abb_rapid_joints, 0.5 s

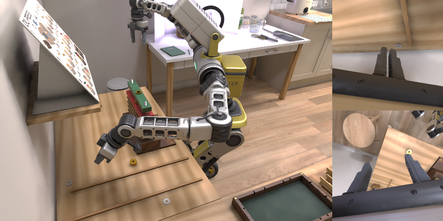R joints 135 42 -105 88 -58 106 -9, 421 -220 1098, 0 0 -100, -83 56 0, 67. L joints 125 85 -125 89 -84 54 -6, 499 505 897, 58 -8 -81, 14 99 0, 6. Torso joints 300. Base. Camera 258 1127 1539, 0 -83 -56, -100 -1 2
T_ROB_R: MoveAbsJ [134.6,42.1,-105.0,88.3,-57.6,106.3,-9.0], vmax, fine, tool0;
T_ROB_R: g_MoveTo 66.5;
T_ROB_L: MoveAbsJ [124.7,85.3,-125.1,89.3,-84.0,53.9,-6.0], vmax, fine, tool0;
T_ROB_L: g_MoveTo 5.8;
Set_torso [300.4];
Set_base [0.0,0.0,0.0];

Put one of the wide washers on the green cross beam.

T_ROB_R: MoveAbsJ [134.6,42.0,-105.0,88.3,-57.6,106.4,-8.9], vmax, fine, tool0;
T_ROB_L: MoveAbsJ [105.5,66.9,-119.1,60.6,-63.8,46.1,-23.1], vmax, fine, tool0;
T_ROB_L: g_MoveTo 7.9;
